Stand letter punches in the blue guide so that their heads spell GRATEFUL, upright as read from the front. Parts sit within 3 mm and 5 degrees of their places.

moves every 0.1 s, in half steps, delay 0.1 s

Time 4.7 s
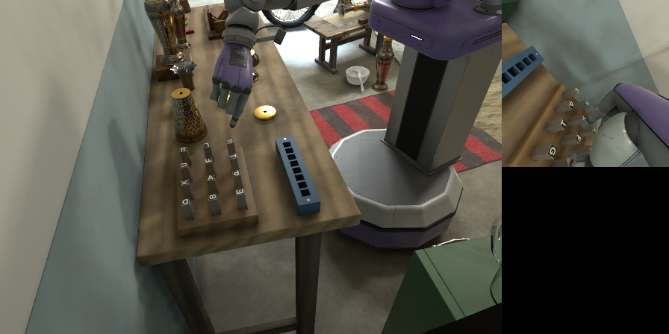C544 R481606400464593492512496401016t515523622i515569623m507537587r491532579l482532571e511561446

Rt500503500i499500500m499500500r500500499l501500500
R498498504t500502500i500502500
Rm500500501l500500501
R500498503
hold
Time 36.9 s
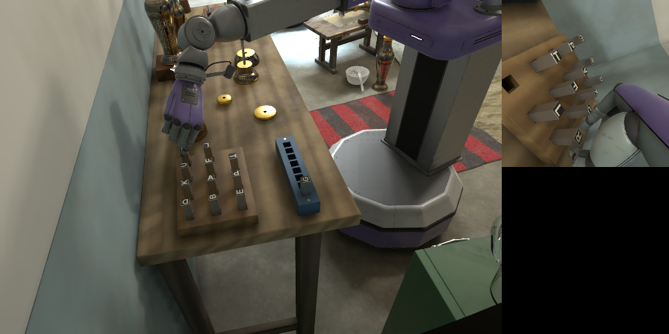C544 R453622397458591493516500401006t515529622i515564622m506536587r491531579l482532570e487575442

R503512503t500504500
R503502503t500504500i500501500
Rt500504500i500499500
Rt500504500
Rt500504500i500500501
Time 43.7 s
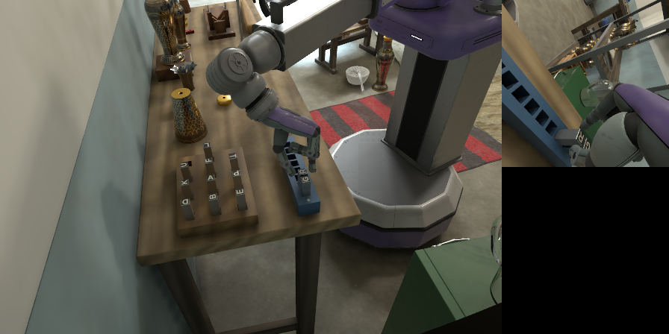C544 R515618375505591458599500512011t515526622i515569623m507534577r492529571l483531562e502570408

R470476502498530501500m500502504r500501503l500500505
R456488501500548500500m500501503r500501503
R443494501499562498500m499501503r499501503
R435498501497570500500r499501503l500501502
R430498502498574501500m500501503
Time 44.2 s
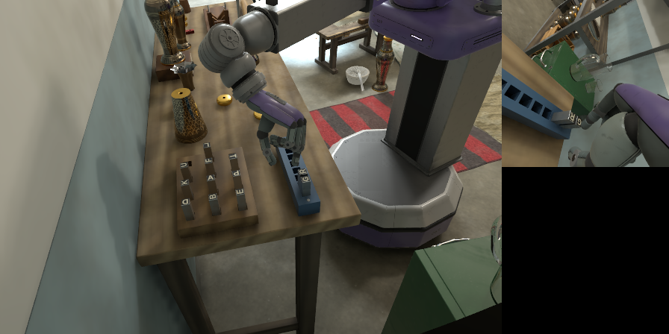C544 R503614375488590459596499472012t515526622i515569623m506536585r491531576l482531568e499568419

R429498500498576501500r500500501l500501502
R429498497498576501500l500501502
R426502497500576503500
R428508499500574503500
R435514498498568501500
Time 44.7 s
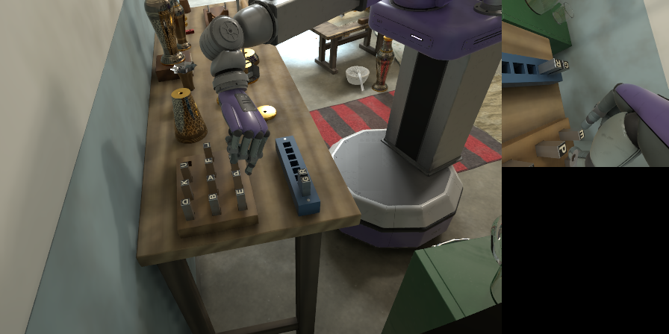C544 R482615374465591477554500416012t515526622i515569623m507536587r491531578l482532570e501569424

R446518499497556503500
R460512500498540504500
R477504501500526503500
R491498502
hold
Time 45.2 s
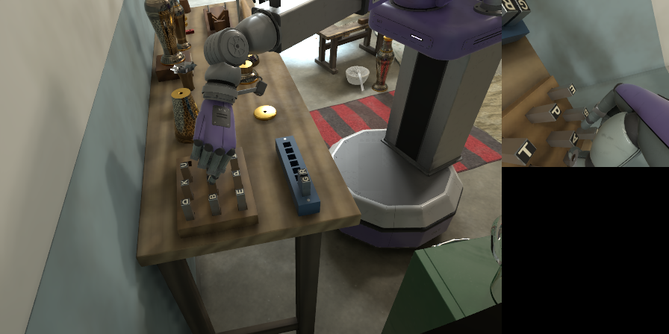C544 R470619374458590492517499401012t515526622i515569623m507536587r491531578l482532570e502571422

hold
hold
R501510502t500502500
R501520502500502500500t500505500i500497500
R501526502t500505500
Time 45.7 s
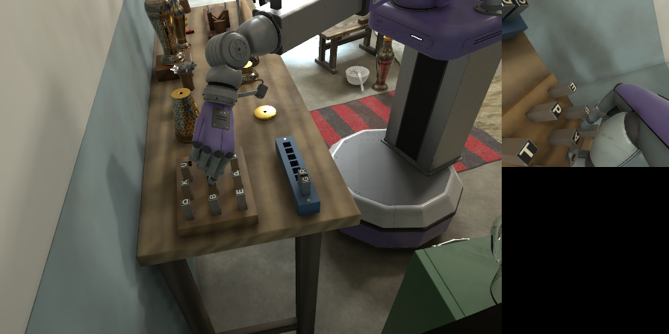C544 R470621374458590493517500401010t515528622i515569623m507536587r491531578l482532570e502574422

R501524502t500505500i500496500
R501512504t500505500i501496500
R501502504t500504500i501495499
Rt500504500i501495499
Rt500504500i500498500
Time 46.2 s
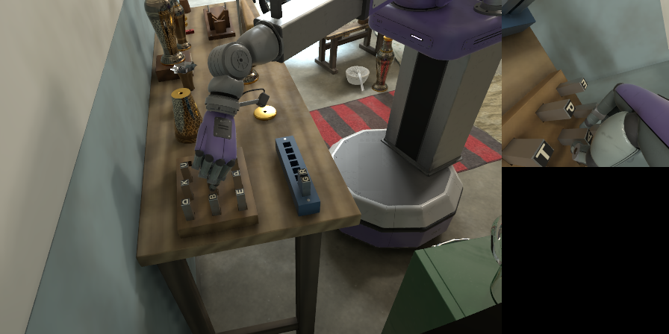C544 R470625374457590493516500401001t515534622i516563622m507536587r491531578l482532570e502577422

Rt501505498i500497500m500500499r500500498l501500500
Rt501512495i501490498m500498496r500499496l501500497
Rt503517492i503482495l502499496
Rt502516492m500498496r500499496
Rt502520492i503480494m500498496r500499496l502500496
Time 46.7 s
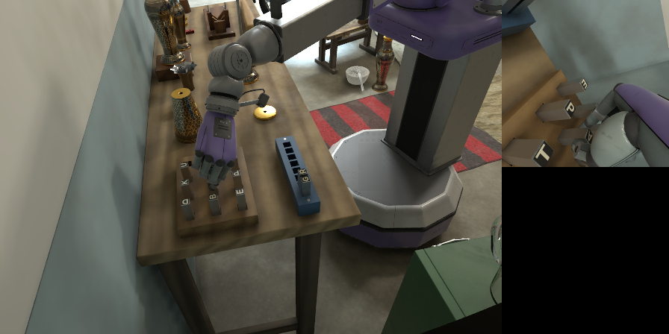C544 R470625374457590493516500401000t515536621i516561622m507534583r491531575l483531566e502577422

Rm500498496r500499496l501499496
Ri503481494m500499496r500499496l501499496
Ri503483495m500499496r500499496l501499496
Rm500499496r500499496
R501496502m500499496r500499496l501500498
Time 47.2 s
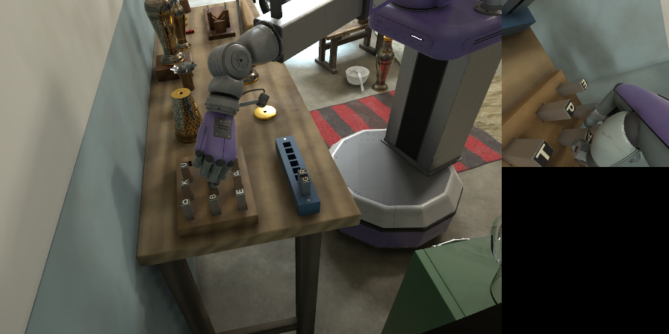C544 R470625374457590493516500401000t515535622i517560622m507532577r492529570l484530560e502577422

R501486502m500499496r500499496l500501498
R500474503
R501454504m500500497r500500496l500501499
R501436502
R501430502501498502500
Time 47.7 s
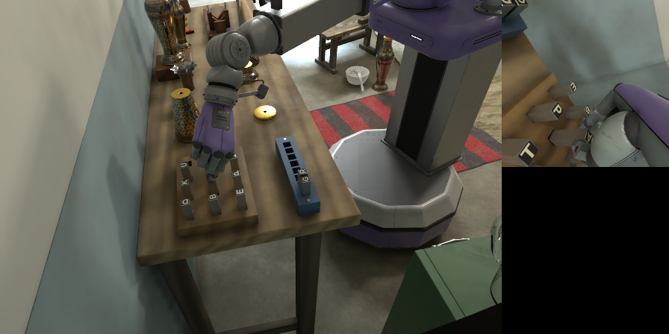C544 R471616374457590493516500401000t515535622i517560622m507532572r492528566l483531557e502569422

R504436502501496502500t503521492m500501498r500500497
R515456505500486500500
R528474508499472498500
R546488513499454498500
R560496517500438500500
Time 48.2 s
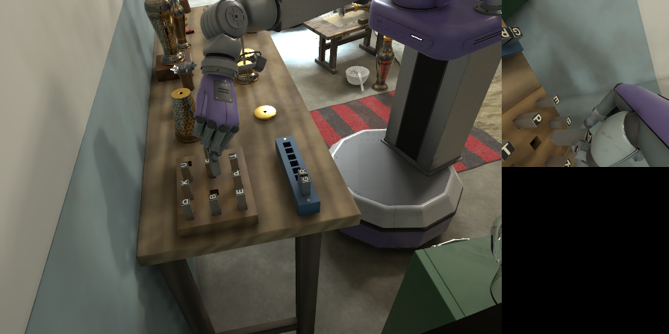C544 R477606375460590484537500407000t515535622i517560622m507533570r492528565l483531557e502561425

R568498518500428500500
R572498517502422499500
R572498517500420497500
R572498517500418497500
R572498517500420497500
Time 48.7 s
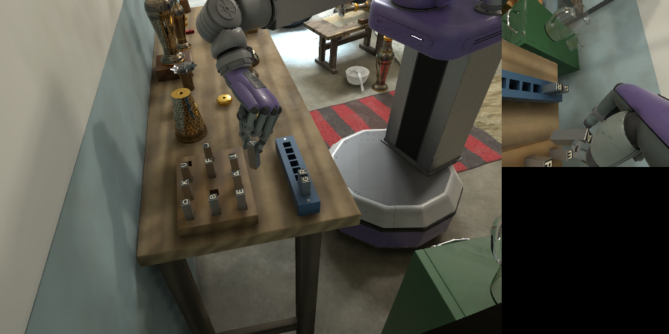C544 R497606378480590462589501455000t515535622i517560622m507533570r492528565l483531557e499561424

R571498515502422499500t504521491l501500500
R564498513502430499500
R553498510502440499500
R536504508502458499500
R521514506502476499500
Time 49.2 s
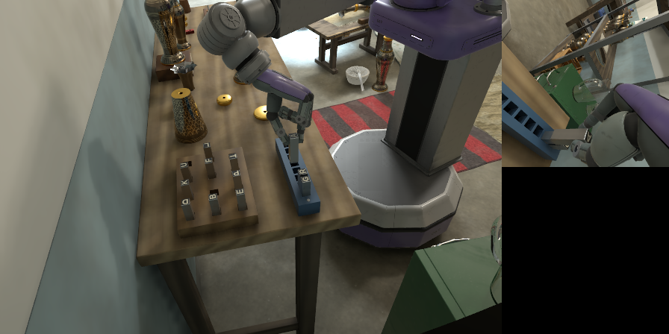C544 R513607380504590457599501511000t515535622i517560622m507533570r492528564l483531556e501561414

R511530504502488499500
R504542502
R501536502
R500524503
R501510504
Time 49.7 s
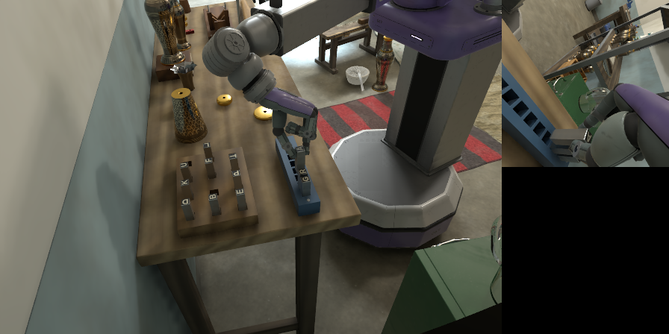C544 R514616380507591458599500516000t515535622i517560622m507533570r492528564l483531556e502569412

hold
hold
hold
R500498503499502498500
R501500502497504500500
R501502502497506500500
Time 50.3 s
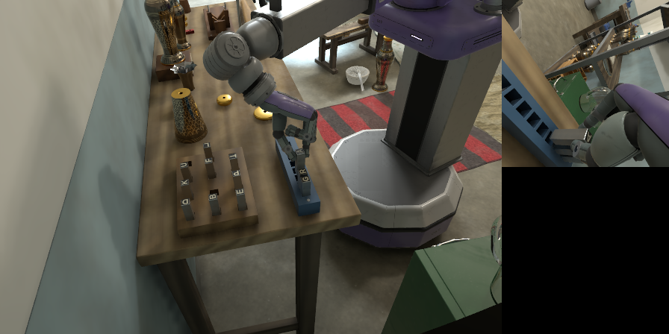C544 R514617381506590457599500515000t515535622i517560622m507533570r492528564l483531556e502570413

R503502500498508501500
R501504502498508501500
R501506502
R500506503
R500508503
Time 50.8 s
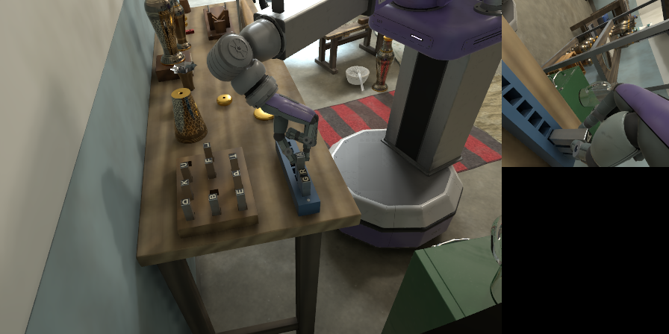C544 R514619380504590456599501510000t516535622i517560622m507533570r492528564l483531556e503572414

R500508503
R501508502
R501506502
R500506503
R500508503t504522491i502484495
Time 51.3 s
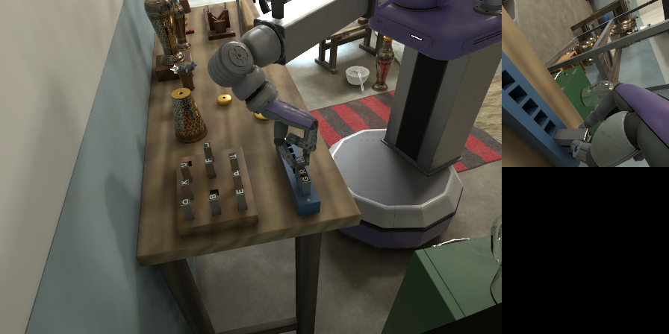C544 R514622380504590456599500510000t516535622i517560622m507533570r492528564l483531556e503574414

R501508502
R503508503
R501506504
R500504503
R501502502
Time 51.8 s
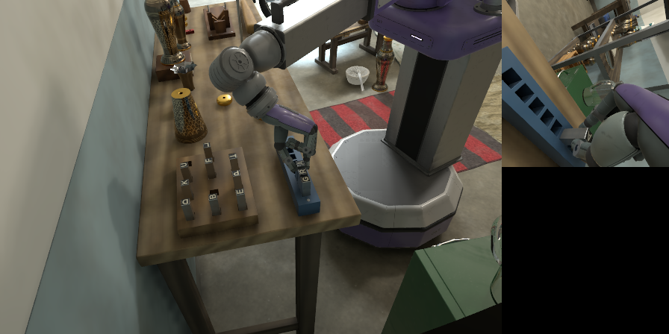C544 R514624380504590456599501510000t516536622i517562622m507533570r492528564l483531556e503576414

hold
hold
Rt503516493i501486496
R501500502t501505498i500495499r500500499
Rt500499500i501500500r500500501
R501498502i500501500r499500500
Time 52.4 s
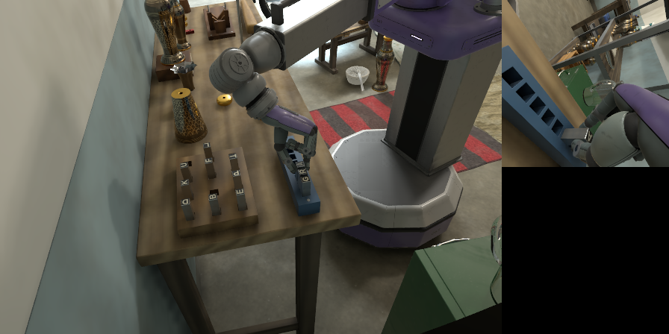C544 R514625380504590456599501510000t515535622i516562622m507533570r492528564l483531556e503577414

R501496502i500501500r500500499
R500494503t501500500i500501500r500500499
R501486504t501498500i500503501
R501474504t500492500i499507501m500500504r500500503l500499503
R500460503498502501500t499491499m500501505r500500505l499500505
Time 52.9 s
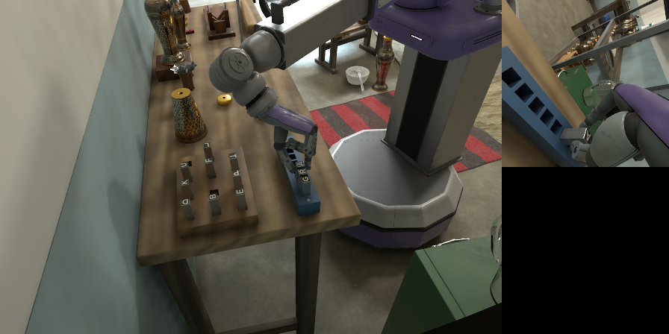C544 R514623380504590456599500510001t516533622i516565623m507533570r492528565l483531557e503574414

R498452501498506501500t499494499i499503500m500502511r499502509l499501510
R495462504500518500500m500501506l499501507
R490478506500532500500m500501504r500501504
R485488507500552500500t500501500m500501503r500501503l500501502
R481494508500566500500r500501503l500501505
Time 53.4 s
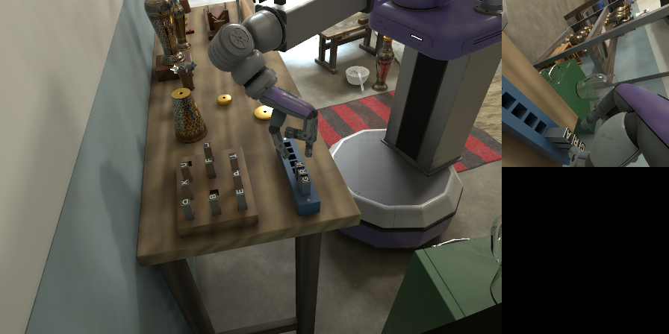C544 R512615381495590456600501492011t515525621i515569623m507534580r492530574l482531566e505568421

R478496508499574498500m500501503
R478498508499576498500m500501503
R478498508500576500500m499501503
R477498507500578500500m499501503
R474498506500580500500
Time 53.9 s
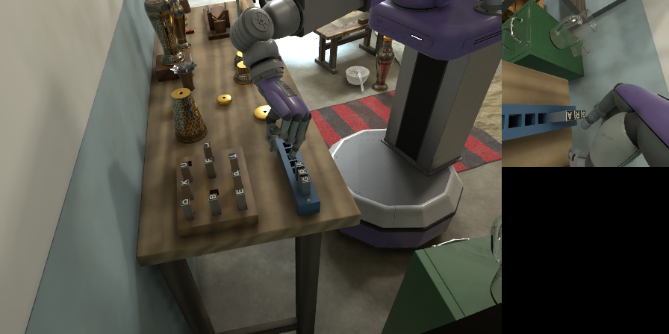C544 R505614382470590470571500429011t515526622i515569623m506536585r492531578l482532570e518568433

R474498506500578500500m500501502
R473496505498576501500m500500501
R473496505500578503500
R473498505501578502500
R471498503500578500500
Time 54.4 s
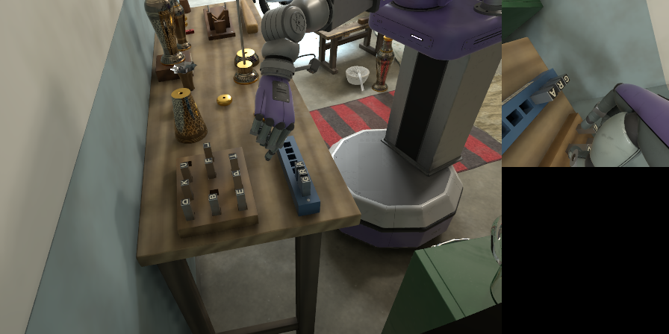C544 R497614384459591499505501400012t515526622i515569623m506536587r492531578l482532570e531568431

R471498503498578501500
R470498505500578503500
R470498505501578502500
R467498505501578502500
R466502506501578502500
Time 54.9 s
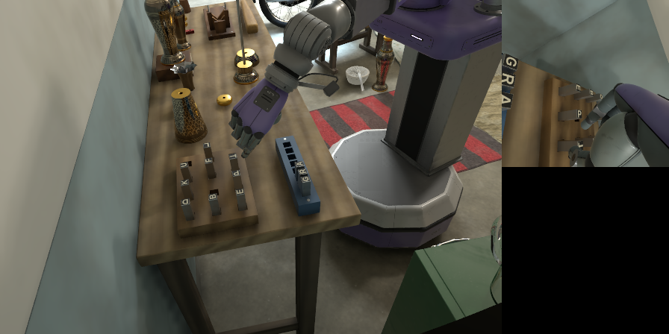C544 R489614386469591526437501422012t515526622i515569623m506536587r492531578l482532570e534567416

R467508507500578500500
R470514508501570502500
R474518506501560502500
R483514504501544502500
R490504503501526502500
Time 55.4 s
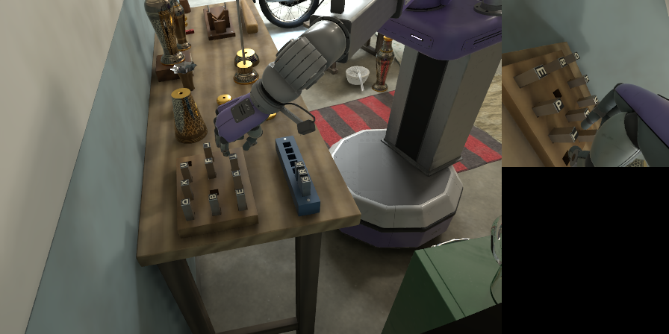C544 R482618388490592539403500475012t515526622i515569623m506536587r492531578l482532570e527571399

R495498504500512500500
hold
hold
hold
R498510501501500502500t500502500i500498500
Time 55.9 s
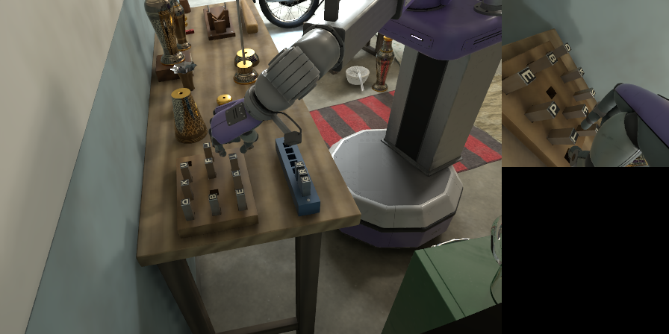C544 R481618388493592540401500483012t515526622i515569623m506536587r492531578l482532570e525571397

R496520501t500504501i500496500
R498524501
R500524503t500504500i501495499
R501514502t500505500i501495500
Rt499505500i500498500
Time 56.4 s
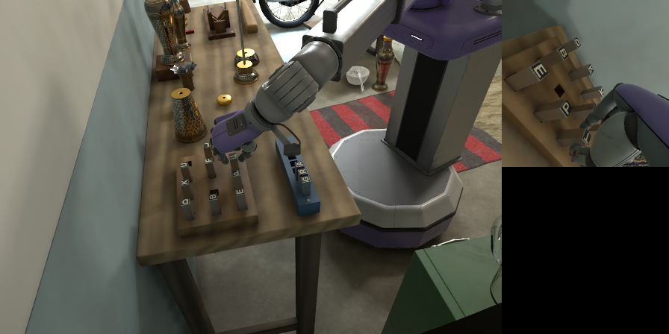C544 R480625388493591540401500483003t515532622i516563622m506536587r492531578l482532570e525576397

Rt500505500i500501500
R500498503t500500499i500499500
Rt500503498i500497499
Rt501510496i501489498m500499497r500500497l501500498
Rt502518493i503483495m501498496r500499496l502499496
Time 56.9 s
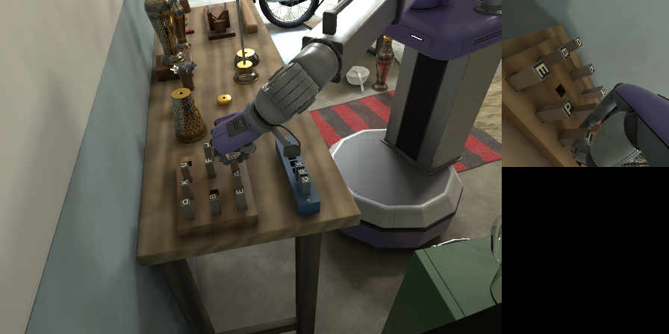C544 R480625388493591540401500483000t515534621i516562622m506536586r492531577l482532570e525576397

Rt502519492i503482494m501498496r500499496
Ri503482494m500498496r500499496l502499496
Rm500498496r500499496l501500496
Rm500499496r500499496l501499496
Rm500499496r500499496l501500496
Rm500499496r500499496l501500496
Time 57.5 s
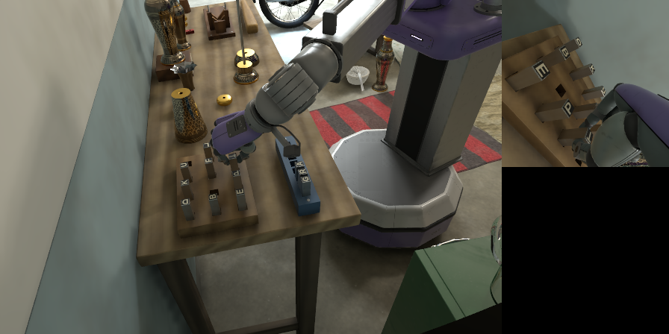C544 R480625388493591540401500483000t515536621i516561622m507533578r492529571l483530562e525576397

R503494503m500499496r500499496
R503486503m500499496r500499496l500500498
R500474503
R500454503m500500497r500500497l500501499
R501436502500498500500
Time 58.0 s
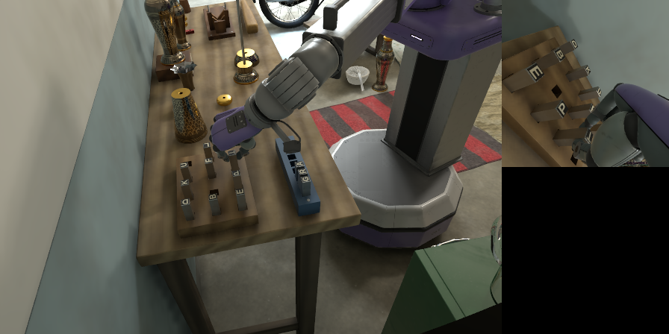C544 R480619388493591540401500483000t515536621i516561622m507532573r492528566l483531558e525572397

R507432502500488500500
R513438502500474500500m500500497r500501497
R520456502500456500500
R525472502500440500500
R532488504499430498500
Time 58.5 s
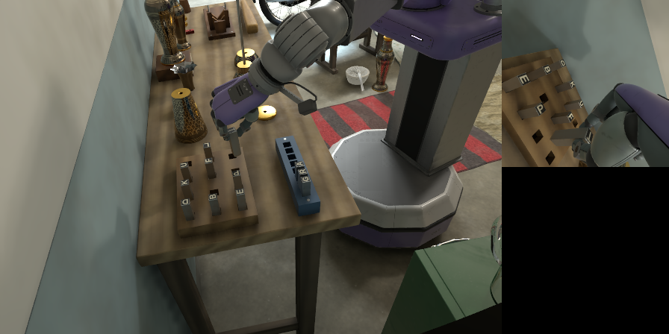C544 R484606388481591536412500453000t515536621i516561622m507532570r492529564l483531557e531561407

R532494504499424498500
R532496504499420498500
R532498504497422500500
R532498507497422500500
R532498507499422498500
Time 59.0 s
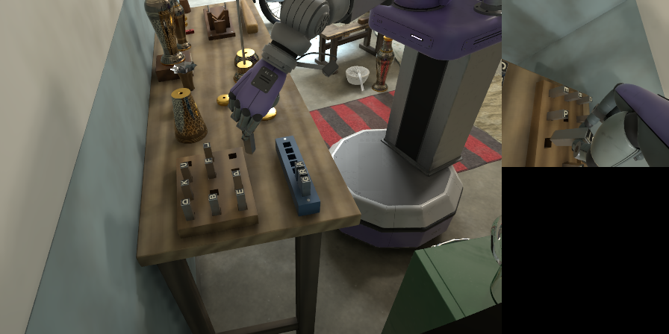C544 R492606387462591514466501406000t515536621i516561622m507532570r492529564l483531557e533560427

R529498507499422498500
R528498505499422498500
R528498505499420498500
R525498505499422498500
R525498505497420497500
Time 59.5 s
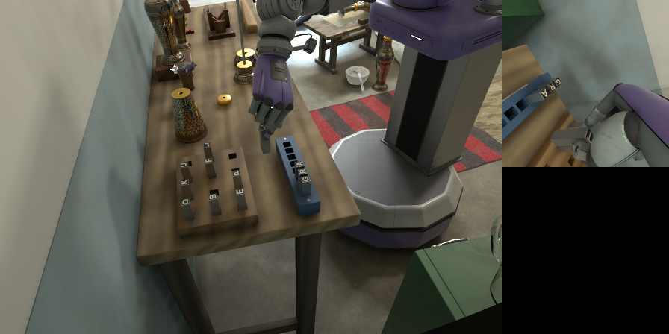C544 R500606387461591485537501407000t515536621i516561622m507532570r492529564l483531557e523560437

R527498503497420497500
R525498505500420497500
R524500503502422499500
R524498503500420497500
R524498503500420497500
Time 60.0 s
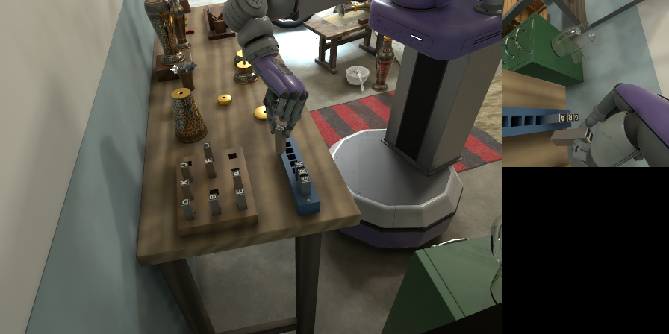C544 R507606387482591463590500457000t515536621i516561622m507532570r492529564l483531557e509560431

R523506502500424497500
R521514500502430499500
R517530501502444499500
R511544501502460499500t503517493
R507538502502476499500
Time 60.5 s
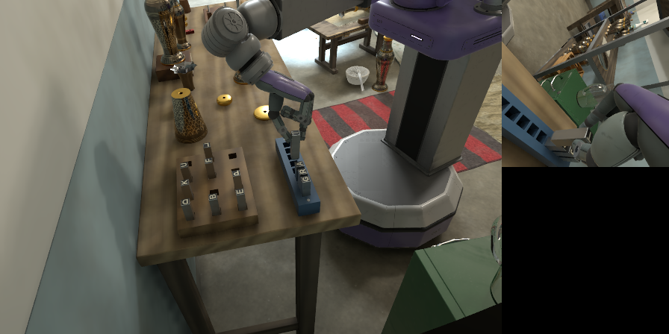C544 R513612386505591459599500513000t515536621i516561622m507532570r492529564l483531557e501566418

R504524502
R501510504
hold
R500498503
hold
hold
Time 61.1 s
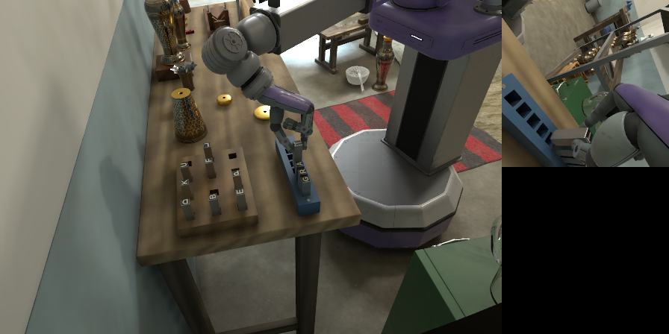C544 R513616386507591460599499517000t516536621i516561622m507532570r492529564l483531557e501569416

R501498502
R500502500500500497500
R499502498
R499502498499500498500
R500506500
R500508503
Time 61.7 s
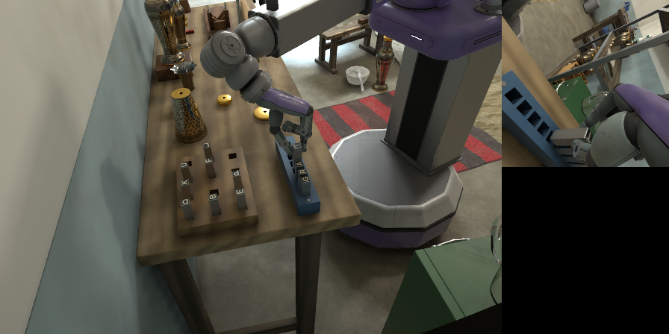C544 R513618385509591460599498517000t516536621i516561622m507532570r492529564l483531557e500571415

R501508504
R503508503
R501508502
R500506503
R500506503
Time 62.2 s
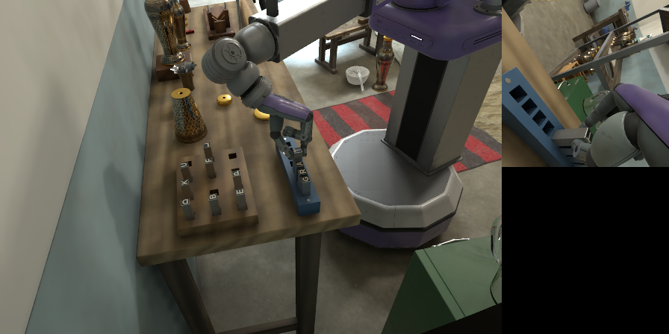C544 R513621385509591460599498517000t516536621i516561622m507532570r492529564l483531557e500574416

R500508503
R501508502
R501508502
R501508502
R501506504
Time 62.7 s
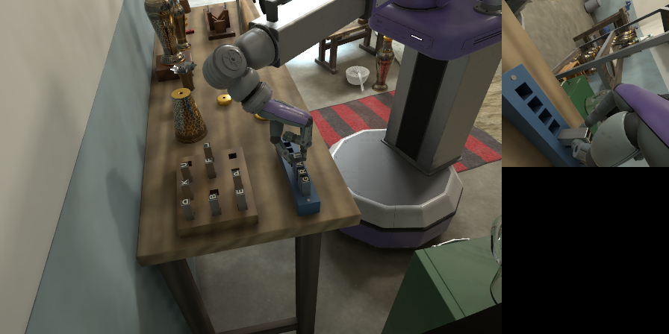C544 R513624385509591460599498517000t516536621i516561622m507532570r492529564l483531557e500576415

R501502504
hold
hold
R501500502t501509497i502490498r500500499
Rt500501500i500501500r500499500l501500500
Rt500499500r499500500l499500500
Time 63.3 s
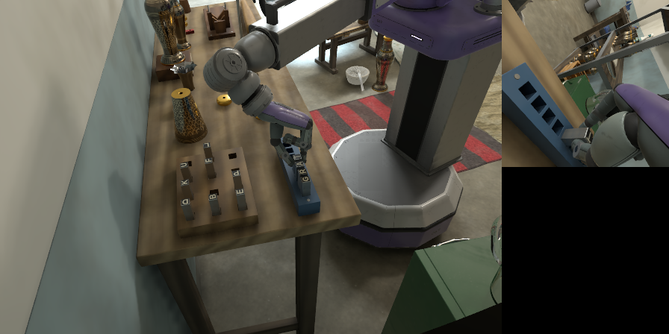C544 R513625385509591459599498517000t515535621i516562622m507532570r492529564l483531557e500577415

R500498503r500500499l499500500
R500496503t500499500i500501500r500501500l500500501
R500494503l501500500
R501486502t500498500i500503500
R501476502i500503499
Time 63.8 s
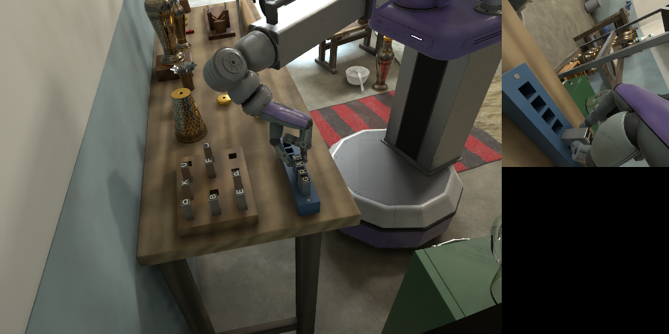C544 R513624385509591460599498517000t515533622i516564623m507532570r492529565l483531557e500576415

R501462502500502500500i500502500m500500501l500500501
R498452501500506500500t500495500i499503500m500500503r499500503l500499505
R496460498504516499500t500495500i499504501m500502510r499499507l500500509
R495476494507528499500m500501508r499501509l500501510
R490486488513546500500i500501500m499503511l500501506
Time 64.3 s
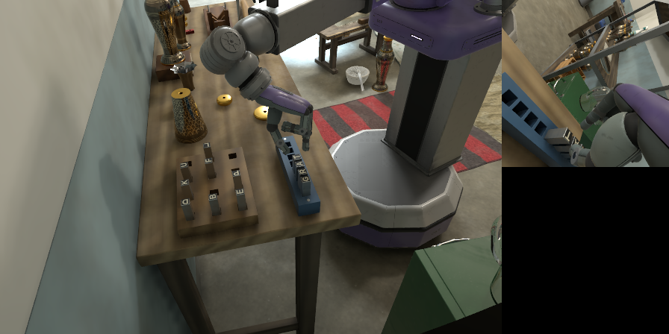C544 R512615384504592462600497504009t515527622i515569623m507533577r492529572l482531564e501568417

R485492486516560500500t500499500r500502505l500501504
R483496483517568498500m500503506r500501503
R482498482519570494500m500501503r500501503l500501502
R479498481516572491500m500501503l500501503
R479498481515574490500
